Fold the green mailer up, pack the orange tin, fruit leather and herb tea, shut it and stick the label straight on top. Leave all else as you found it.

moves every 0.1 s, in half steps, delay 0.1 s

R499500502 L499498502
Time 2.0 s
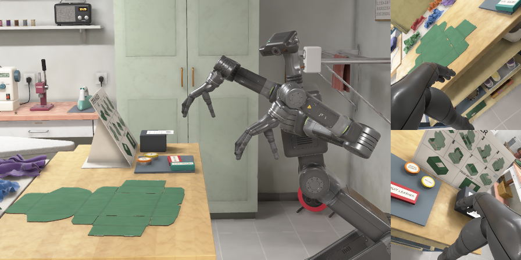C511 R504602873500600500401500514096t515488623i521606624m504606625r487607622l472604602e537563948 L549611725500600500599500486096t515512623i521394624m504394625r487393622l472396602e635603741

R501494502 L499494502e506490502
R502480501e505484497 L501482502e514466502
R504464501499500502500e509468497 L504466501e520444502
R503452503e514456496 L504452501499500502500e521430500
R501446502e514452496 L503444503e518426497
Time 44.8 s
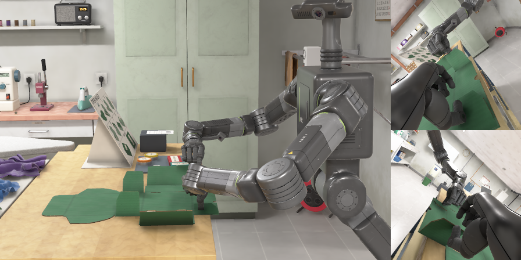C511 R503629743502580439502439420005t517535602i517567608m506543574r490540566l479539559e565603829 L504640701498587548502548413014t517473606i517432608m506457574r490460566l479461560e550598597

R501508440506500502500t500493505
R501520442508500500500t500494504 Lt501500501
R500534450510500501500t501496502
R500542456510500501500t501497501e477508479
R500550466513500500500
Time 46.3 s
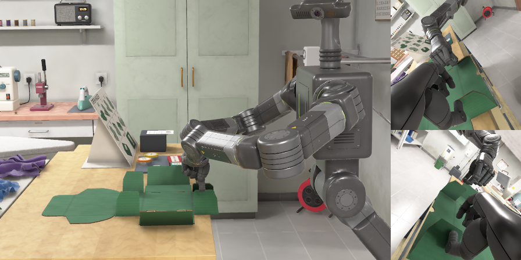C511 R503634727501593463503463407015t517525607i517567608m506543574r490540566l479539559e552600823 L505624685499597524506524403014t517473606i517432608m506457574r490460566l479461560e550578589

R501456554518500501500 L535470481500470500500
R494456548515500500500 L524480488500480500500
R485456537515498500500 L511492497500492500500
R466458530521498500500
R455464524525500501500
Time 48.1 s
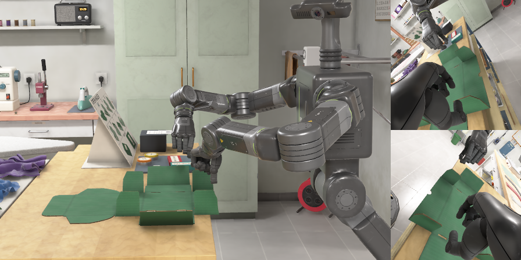C511 R495618744500600491503491400014t517526607i517567608m506543574r490540566l479539559e545586825 L511618681494597523523524406014t517473606i517432608m506457574r490460566l479461560e559573582

Lt500501502i500499503m500500501
Lt501506509i499492511m499499511r500501505l500500501
Lt501519517i500477517m499490532r499499525l501503513
Lt500530515i502470513m498462546r497473550l499491537
Lt500530508i504473504m499441537r496442549l494459546
Lt499521501i502489500m499448518r498441529l491438529
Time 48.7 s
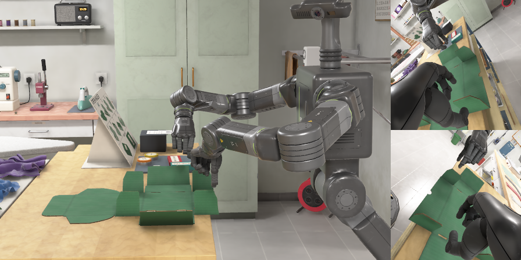C511 R495618744500600491503491400014t517526607i517567608m506543574r490540566l479539559e545586825 L511618681494597523523524406049t518491622i517409625m505447607r489458594l480464576e559573582

Lt498509499i503494499m500472503r500458506l494448507
Lt498503499m500490500r501484498l499471494
Lr500492498l501489495
Rt500500501i500501502m500500501 Ll500495497
Rt501494508i499509510m499501511r500499505l500500501
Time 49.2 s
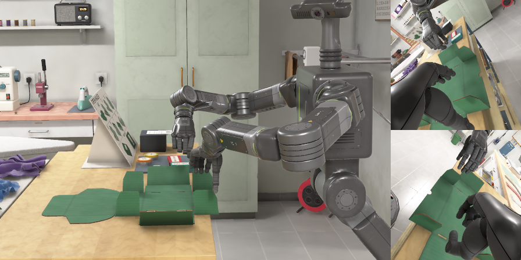C511 R495618744500600491503491400014t517526607i517567608m506543574r490540566l479539559e545586825 L511618681494597523523524406096t516511623i521394624m504394626r487395622l472398603e559573582

Rt500481516i500523516m498512532r499502527l501498514
Rt500470516i502531514m498540547r496528551l499510538
Rt500470508i504524506m498559538r497555550l494542547
Rt498480500i504511500m500543519r498563527l492564528
Rt498490498i503505499m500524502l495551506
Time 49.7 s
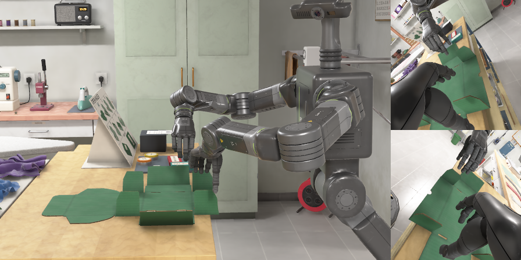C511 R495618744500600491503491400077t517497625i518601626m504578623r487563617l478549599e545586825 L511618681494597523523524406096t515512623i521394624m504394626r487393621l472399604e559573582

Rt498496499i501506498m500511499r501519497
Rl500510495
Rt500502501i500502500m500502500r500500499l500504498 Lt500498501i500502501m500502500r500502500l500498499
R490496499500498500500r500499500 L502502513498486499500t500499501
R476494497502494501500t500501500i500499500m500499500r500498500l500499501 L504506528497472497500t500497501i500503501m500504500r500504500l499500500
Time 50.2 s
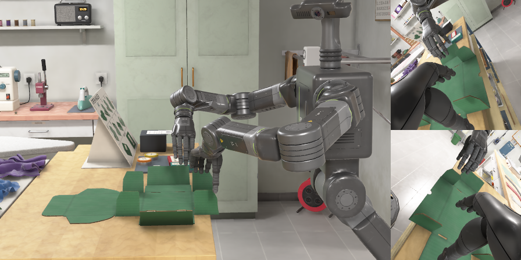C511 R495618744500600491503491400096t515488623i521603625m504606625r488606621l472603603e545586825 L511618681494597523523524406096t515512623i521394624m504394626r487394621l472398604e559573582

R466494496504492501500t500503501i500498501r500498500 L505506539495464496500r500502500l500501500
R463494497504492501500t500508502i500494501m500498500r500496500l500497501 L505508541495460496500t500497501m500501500r500502500
R465494498504492499500t500504501i500497500m500497500l500499501 L505506541495460496500i500501501r500502500l500501501
R467494499504492501500i500499500m501500500r500496500l500498501e470488474 L505506541497460495500t500492502i500504501m500501500r500504500l500502502
R466494496504492501500t500511502i500496501m500497500r500497500l500498501e472486475 L505506541497460497500t500497500i500505500m500503500l500500501
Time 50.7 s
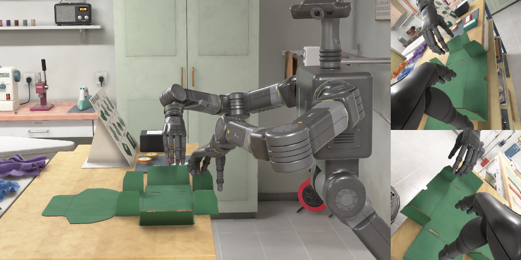C511 R487617743501600494509494401090t515495625i521598626m504603625r488601621l472600604e538586818 L511620690492598517551519416096t515508624i521397625m504398626r487398621l472399604e552575587

R466494496504492501500t500502500i500497500m500497500r500496500l500502499 L503508540495460496500t500497500i500501500m500504500r500504500l500502501
R466492496504492501500t500502500i500497500m500496500r500497500l500501500 L503506540495460496500m500504500l500503501
R465494498504492501500t500498498i500499499m500495500r500496500l500499501 L503506540497460497500t499498499i500497498m500504500r500504500l500501501
R465492498504492501500t500500499i500498500m500495500r500497500l500494503 L505506541497460497500t500497500i500501498m500504500e446528576
R468494497504492501500t500502500i500497500m500495500r500496500l500496502 L507508540495460496500t500495501i500495499m500501500r500501500l500502501e448524585
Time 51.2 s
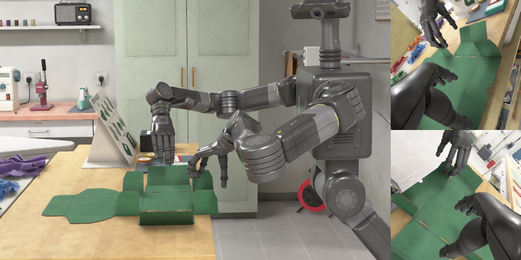C511 R477616742501600497517497401083t515498625i521595626m504598625r488596621l472600605e531583810 L511623700490599510578514439084t515503625i521405627m504402626r487403621l472402606e539584601

R468494497502492501500t500504500i500496500m500495500r500497500l500496502 L508508538496462501500t500499500i500492498m500501500r500502500l500498499e455526582
R468496497502494501500t500505501i500499500m500499500r500496500l500495502 L508510536498466506500t500497500i500497499m500505500r500504500l500502501
R468498497502496501500t500515501i500494501m500497500r500497500 L512514531498470512500t500499499i500508499m500505500l500505502
R468498495501496502500t500501500i500498500m500496500r500496500l500498501 L515516527499472516500t500498500i500510500m500505500r500504500l501507503
R468500495501498502500t500499499m500495500r500496500l501497501 L518516524501474523500t500497500i500508500m500503500l500502501
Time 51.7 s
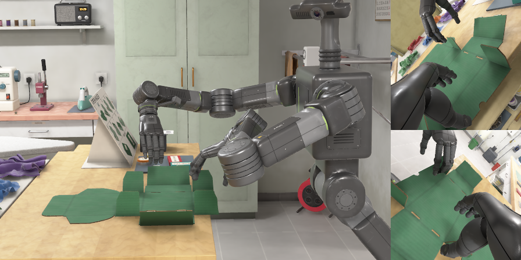C511 R468615742501600499523499403071t515505625i521591626m504593625r488591621l472592608e525580802 L513625710486599504593515467078t515498625i521404626m504408626r487408621l472404606e529592622

R470502495t500497499i500500499m500495500r500495500l501495501 L518518522504478530500t500492500i500500501m500503499r500503500l500503501
R470502497502500501500i500498499m500495500 L521520521504482535500t500501500i500499500m500501500l500504501
R468502497t500503500i500497500m500495500r500496500l500496500 L523522519504482535500t500497500i500501499m500504500r500504500
R470502495t500503500i500495500m500495500r500497500l500497500 L522520519505484533500t500498500i500506499l500503501e540576549
R474506496t500503500i500494500m500495500r500496500l500496500 L518522518503484532500t500494500i500499500m500502500r500501500l500501500e571606536
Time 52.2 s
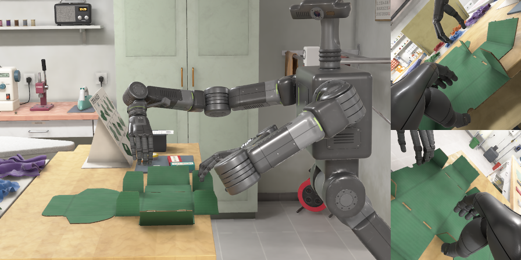C511 R459616741500600500524500403064t515506625i521587625m504585625r488585621l473586609e520577792 L516631716460592502591540486070t515495625i521409626m504412625r487412621l472411609e528602638

R478508496t500503500m500496500r500496500l500496500 L513526512502486528500t500501500i500501500m500501500r500501500l500502500e573594522
R483512495t500505500i500495500m500495500r500495500l500496500 L506528508502488521500t500497500i500504500m500504500r500504500l500504500e557564513
R488518497i500495500m500496500r500496500l500496500 L496532505502494515500i500506500l500504500e544544500
R494522498t500505500i500495500m500495500r500495500l500496500 L489536503502496509500i500504500m500505500r500505500l500504500e540534491
R498526499t500504500i500495500m500496500r500496500l500496500 L483534501t500497500i500504500m500504500l500503500e536528486
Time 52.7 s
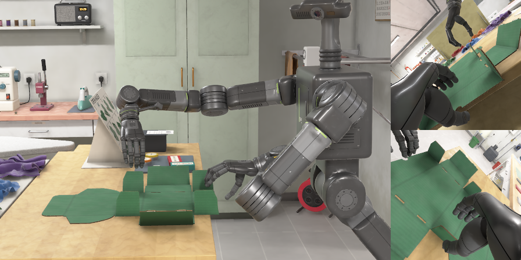C511 R454620740500600500524500403051t515512625i521579625m504578626r488578621l473580609e517576784 L518637719441581498581559497059t515490625i521415626m504417625r487417621l472416609e543622644

R501526498t500506500i500495500m500495500r500495500l500496500 L482530499t500497500i500504500m500504500r500504500l500503500e534524485
R502528499i500495500m500496500r500496500l500496500 L480522498t500496500i500505500m500504500r500504500l500503500e525518487
R502526499t500505500i500495500m500496500r500496500l500496500 L476512497t500496500i500505500m500504500r500505500l500504500e516510488
R502526499t500505500i500495500m500496500r500496500l500496500 L473504498t500496500i500505500m499504500l500504500e513508491
R502526499t500505500 L473500498t500496500i500505500e517510492
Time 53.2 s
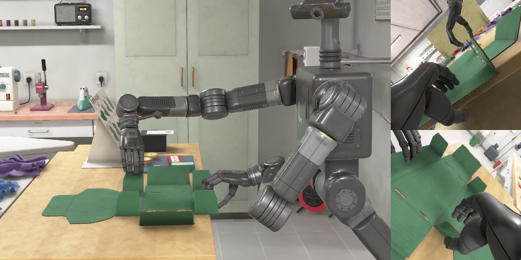C511 R453627740500600500524500403037t515519625i521571625m504571626r488571621l473573609e517578782 L512644719440580498580560497048t515486625i521421626m505423625r488423621l472421609e551628641

R502516499i501500500m500499500 L482498497i500502500m500501500e514508496
R502504499t500509498i500496499m500497499 Lt500490498i500506499m500503499
R502498499t500502500i500499500m499500500 L501498498t500499500i500501500m501500500
Rt500503499i500499500m500499500r500498500l500498500 Li500502500m500501500r500501500l500502500
Rt500499500r499500500l500499500 Lt500499500r500507500l500507500
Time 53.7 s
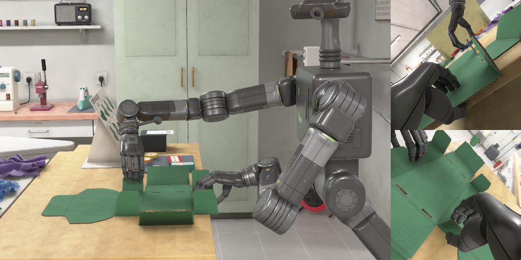C511 R453631740500600500524500403024t515528624i521566625m504567625r488569621l473571609e517580782 L508645719440580498580560497035t515478624i521428625m504427625r488425621l472423609e553629640

Rt500503500i500499500m500499500r500497500l500497500 L502498499t500491498i500505499m500503499r500505500l500505500
Rt500499500i500500501r500499500l500499500 L504498499t500499500i500501500m500501500r500500501l500501500
Rt500502500i500499500m500499500r500498500l500498500 Lt500498500i500501500r500502500l500501500
Rt501512497i500493498m500496499r500499500 Lt501491498i500505499m500502500r500504500l500503500
Rt500501501i500498500m500498500 Lt502479494i500512497m500506498r500502500l501500500
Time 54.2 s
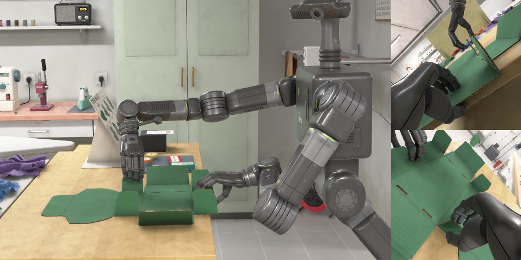C511 R453631740500600500524500403024t515528624i521567626m504566625r488566621l473568609e517580782 L508645719440580498580560497033t515477624i521430625m504428625r488429622l472428609e553629640

Rt500505499i500496499m500498499 Lt501479494r500503500l501503500
Rt499495502i500502501m500500501l500499500 Lt501484495i500511497m500504499
Rt500499500i500501500r500498500l500498500 Lt502480493i499515496m500505499
Rt500504499i500498500m500499500 L502500499
Rt500501500i500498500m500497500r500497500l500497500 Lt502476491i499518495m500508498r500502500l500502500
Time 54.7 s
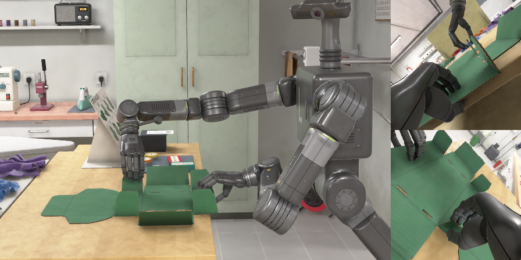C511 R453631740500600500524500403017t515531624i521563625m504564625r488565621l472567609e517580782 L509645719440580498580560498022t516468622i521432625m504431624r488434622l473432609e553629640

Rt500504499m500498499 Lt502476491i500519494
Rt499497501i500501500m500499500r500500501 L502502499t502475490i500520493m501510497r500503500l500503500
Rt500502500i500499500m500499500r500499500 Lm501511497
Rt501509497i500495498m500497499r500499500 Lt502477491r500502500
R500498500t500499500i500501500m500501500 Lt502478492i499519494m500510497r500504499
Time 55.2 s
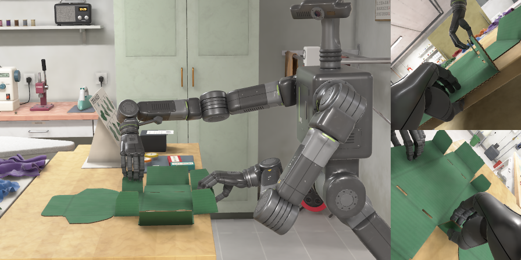C511 R453631740500600500524500403013t515533624i521562625m504562625r488563622l472564609e517580782 L509645719439579498579561498019t516466622i521433625m504432624r488436622l473435609e554629640

Rt500504499i500499500m500499500r500495500l500495500 Lt502477491i499520494r500505498
Rt501510497i500495499m500497499 Lt502475490m500511497
Rt503524490i499487496m500493497 L502504499
Rt499496502i500500501m500498501r500497500l500497500
Rt499490503i500504501m500498502r500495500l500494500
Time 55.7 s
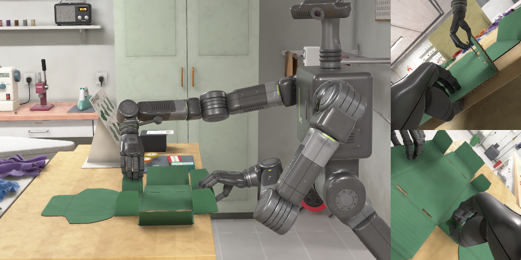C511 R453631740500600500524500403000t516543621i521558624m504557623r488557622l472559609e517580781 L509644719438579498579562498018t515467622i520434625m504433625r487438621l473435609e554629640

Rt500499501i500498500m500502501r500499500l500499500
Rt502518493i500489496m500496498r500498500l501499500
Rt504531485i499482493m500493496
Rt503527486i499484493r500499500
Ri499482493m501494497l500499500
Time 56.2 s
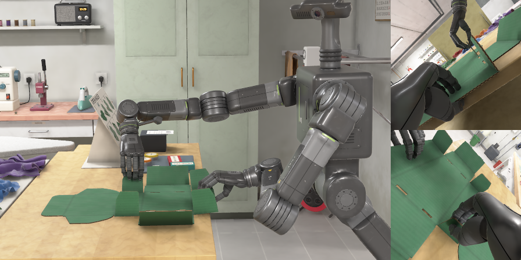C511 R453631740500600500524500403000t516544622i521558625m504555624r488554622l473556610e517580781 L509644719438579498579562498018t515466622i520434625m504433625r487438621l473435609e554629640

Ri499482492m501493497r500499500 Li500520492m501510496r501502500
Ri499481492
Rl500499500 L502506499
hold
L504506499
hold
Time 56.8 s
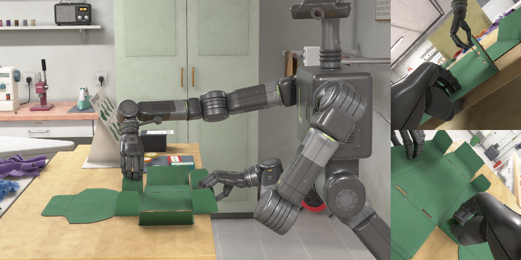C511 R453631740500600500524500403000t516544622i519557625m504555624r488553622l472554610e517580781 L509644719438578498578562498017t516466622i521434625m504433624r488438621l473435609e554629640

L506506500
Lt502477491r500503499
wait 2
R508496500500500515500 L506500500498504487500
R516494501500500527500 L506492500496506480500
R524494503500500535500 L504484501495506475500
R527494502497500537500e545524586 L502480501495506474500i499523492m500512496r500504499l500502500
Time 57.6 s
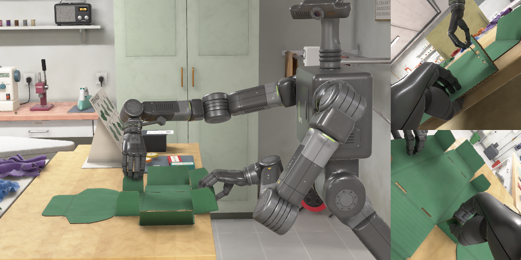C511 R454631740491600500524502403000t516544622i519557625m504555624r488553622l472554610e520583790 L510643719442581498581558496014t516462621i521434625m504433624r488438621l473435609e553629640

R527496500497500537500e548518579 L498478499496508470500t501485495m500512496
R527498500497498537500t502524488i501481492m500492496r500499500 L494474498497508468500
R526500497495496538500 L490474499500506466500i498522491m501510497r500502500l500502500
R525502499493496538500 L484474499500506466500t501484494i498521491l500503500
R527506500494496534500 L480478498498504464500t501483493i499520492r500501500e475482515
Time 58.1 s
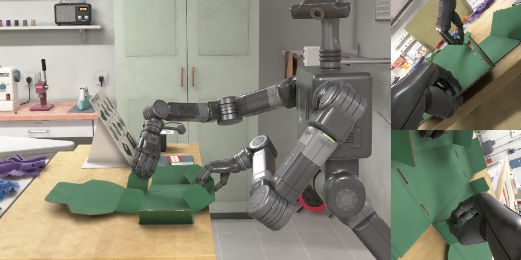C511 R459630741459591497523508403000t518544622i525557625m504554624r488553622l472554610e532589809 L509638719463593499592537489004t516458621i521440624m504440623r488442620l473438609e549627642

R527510500495496532500t499526486i493483492 L478480498499504462500t502481492m500506498r500502500l500502500e474482517
R525514499495496530500 L476482497501502463500t502481492l500502500e475482520
R525518501496496526500i495482492r501495498 L478484498501502463500t502480491i500518492
R519514499499496518500 L484488499502500473500t502479491m500505498r500502500l500502500
Rt503525487m501491495r501494497
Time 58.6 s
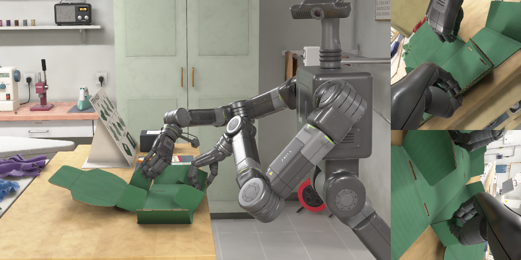C511 R463631741434575491522508403000t515544622i520557625m504555625r487554623l472554610e543594819 L506634719495600499599505486001t516459621i520443624m504443623r488444620l473441609e544623646

L498496499501500498500i499519492m500506498
Lr500502499l500501500
Lt501479491i497520491m500506498l500501500
Lt498477490i493520491l500502500
R506514502t501523489i497484493m501492496 L498498499501502496500t497478491i493519491m500504499
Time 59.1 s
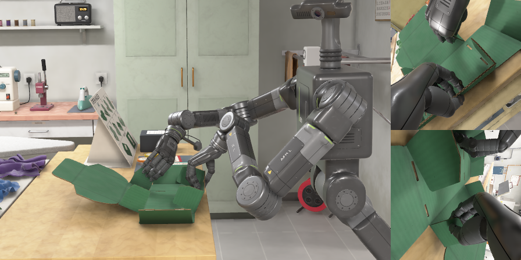C511 R464631741431572490523509403000t516544622i523556625m504554625r488553622l472554610e545594820 L505633719499600500599501486000t519459622i527444625m504445622r488447620l472443609e543622647

R512518502499498498500t501519491i497485494m501493496 L488496498501500484500t498483493i497518492m501504499r500500501e478478496
R518524501499496498500t500517493i497487495m501494497r501496498 L478494496501500469500t500486494i502516493e457458496
R523530501499496498500t501515494m500495497 L472492496501500463500t500488495i502515494m501503499e453450496
R525534501499496496500t501514494i498488495r500497499 L471492498502500465500t499488496i498514494m500502499e461454499
R524540503t503516493i500490496m500497498r500498499 L473492498502500471500t498489496m500501500e465456498
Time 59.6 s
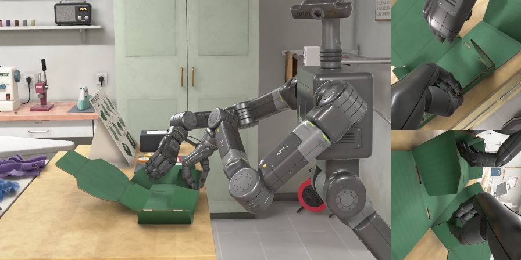C511 R466631741431571488524507403000t514543623i521556625m504554624r488552621l472554610e547595822 L502633719516599500598484486000t517459623i523444625m505445623r488447621l472445609e536615646

R524544503t504515494 L478494498501500475500i498512495e470462495
R524548503i500490496m501497499 L482496499501500482500t499487495i498512495m500501500l500501500e478468498
R522550502t505513495l500498499 L484496497502500488500t499487496e484476497
R516546503 Lt499488496
Rt507512496i500488496 L490500497l500501500
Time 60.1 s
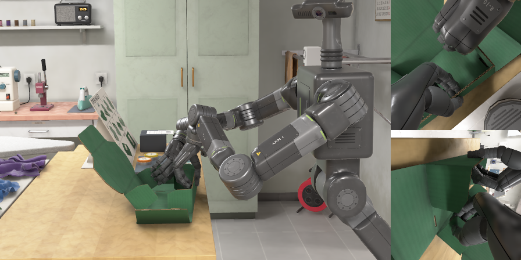C511 R471634741430570487525506403000t510544621i520559626m504556624r487552621l472554609e550596824 L499631719535594501593465485000t516460623i520445625m505446623r488447621l472445609e530607646

L492500498501498498500t500487496
hold
Lt500487495
R502530501504504495500t507510497i500489496m500497499r500499500 Ll500501500
R504522499504510507500t507508498i501490497
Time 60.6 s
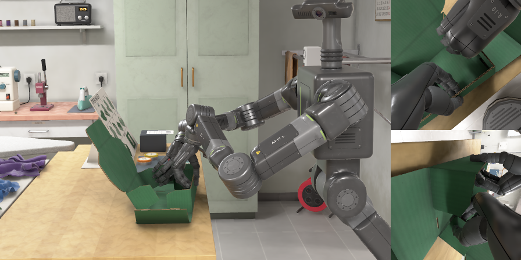C511 R472635741429569487525507403000t509544621i520560626m504556625r487552621l472553609e551596825 L498632719536593501592464486000t515460624i520445625m505446624r488447621l472446609e530606646

R510520501502512513500t507507498
R513524504502508509500t507507499i500491497m500497499l501500500
R517526507501504502500t506506499
R518530510502502492500i500493497m500498499
R516530509502502488500 Lm500501500
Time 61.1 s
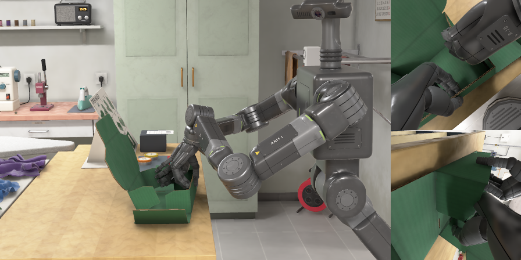C511 R473636742421561492517509402000t510544622i520559626m504556625r487553622l473554609e556598827 L498632719537593501592464486000t515460623i520446624m505446624r488447621l472447609e530606646

R511526505t505506498
Li500511496
R506520500
Rt504507498 Lt500486495
hold
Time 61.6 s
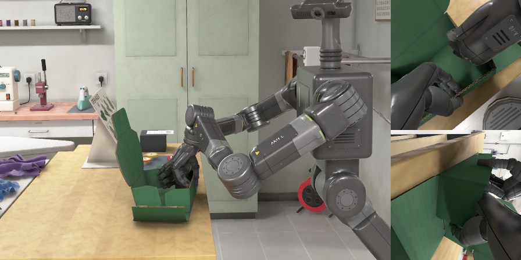C511 R475638743424564493516508402000t511543622i521559626m504556624r487552621l473553609e557598827 L498632719536593501592464486000t515461623i520446625m505446624r488447621l472447609e530606646

R506520500507504496500 Lt500489496i500510496
R505524497512512493500 L498498499t500490497i500509496m500500501e495492494
R504526495518520495500 L500500500t500491497e492486491
R502530494523526501500 L502500501m500499500e492486491
R501530498522522504500t505506499 L502500501t500495499i500505499e494488492
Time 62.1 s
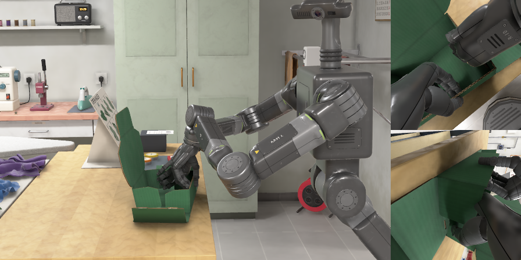C511 R475638743425567502510513401000t511543622i521559626m504555624r487552621l473553609e555600825 L498632718536593501592464486001t515461624i521446625m505446625r488447621l472447609e529605645

R499528502513514504500 L504500501t500499500i500501500m500500499e494488492
Lt500502500i500500499r500499500l500499500e493488494
Lt500503500i500500499m500499500r500498500l500498500
Lt500503500i500499499m500498500r500498500l500497500
Lt500503500i500499500m500498500r500497500l500497500
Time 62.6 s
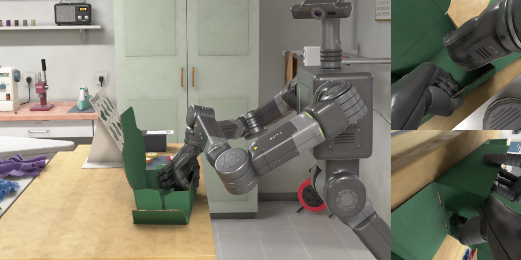C511 R475639742425565514500521402000t512542623i521558625m504555624r487552621l473553609e554604821 L498632718536593501592464486004t515462624i521443625m504444624r488446621l472446609e528602643

Lm500498500r500498500
hold
L500500500l500499500
Li500500499e497492497
L502500501t500502500i500499499m500499500r500498500l500498500
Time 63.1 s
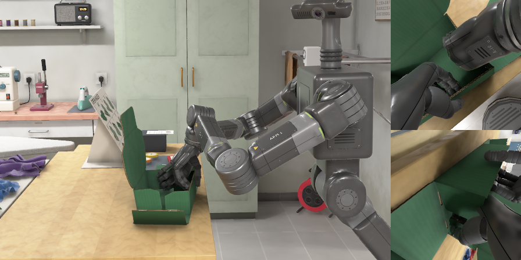C511 R475639742425565514499521402000t512542623i521558625m504555624r487552621l473553609e554604821 L499632719536593501592464486009t515465624i521441625m504441624r488443621l472443609e528602643

Le492484491
L503486497i500499500e485472487
L502456494500502500500e476446482
L500438487501504502500t500501500i500499500m500499500r500497500l500495500e477438479
L496442478502510507500t500502501m500499500r500497500l500493500e486452471
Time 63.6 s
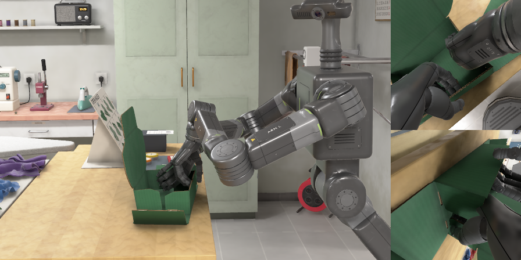C511 R475639742426565514500521402000t513542623i521558625m504555624r487552621l473553609e553604821 L499627718536593501592465485013t515467624i521438625m504439625r488441621l472441609e524596640

L494460465503518509500t500503501i500499500m500498501r500496501
L489474453504526514500m500498500
L487484444506530516500r500498500l501498500
L486490442506532516500m500499500
L486490442506534516500t501502500i500499500m500499500r500498500
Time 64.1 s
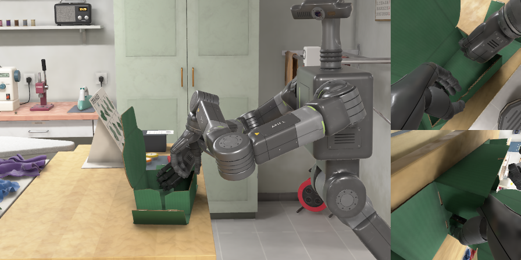C511 R475639742425565514500521402000t513542623i521558625m504555624r487552621l473553609e553604821 L497619707525597498591476466018t514469625i521437625m504437625r488436621l472434609e525589628

L485490444505534518500l500499500
L485492444505532518500i500498500m500499500l500499500
L485492444506532516500t500501500i500499500
L487492446508534515500t500501500i500499500m500498500r500499500l500499500
L486494448508534515500i500499500m500499500l500499500
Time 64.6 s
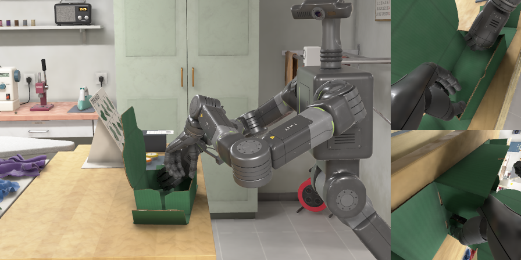C511 R475639742425565514500521402000t513542623i521558625m504555624r487552621l473553609e554604821 L493617693508600498579492439021t515471625i521435625m504435625r488435622l473433609e534588610

L485496452509534513500t500501500m500499500r500499500l500499500
L484498456509534511500l500499500
L484502456512534510500r500499500
L483504459512534508500
L484504462513534506500
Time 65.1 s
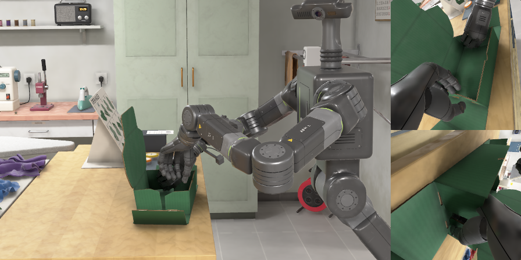C511 R475639742425565514499521402000t513542623i521558625m504555624r487552621l473553609e554604821 L489616681498600506557506418023t515472625i521434625m504434625r488433622l473432609e545588597

L484504464513536506500
L482506463513536506500t500501500i500499500m500499500l500499500
L482506463513536506500e510502495
L484506464512536508500r500499500
L484504464512534508500
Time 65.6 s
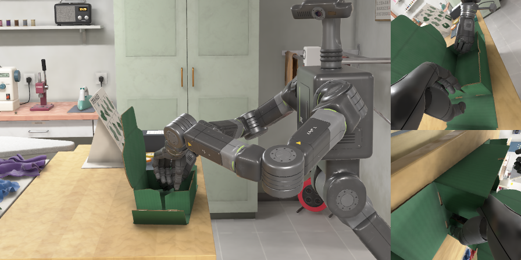C511 R475639742425565514499521402000t513542623i521558625m504555624r487552621l473553609e554604821 L485617671496598519528519406025t515473625i521433625m504433625r488433622l473431609e550589593

L484506464513534506500t500501500m500499500l500499500
L482506463513536506500
L481506465513536506500i500499500
L483506466511536505500
L481506465510536507500
